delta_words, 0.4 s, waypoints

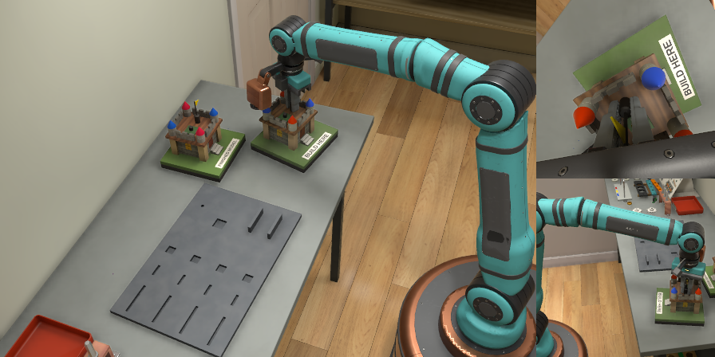R 19 1099 1371, 1 100 0, 61 -1 -79, 14. Camera 1214, -3 71 70, 100 4 0

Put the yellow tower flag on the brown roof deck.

R down 4 away 1 close 14
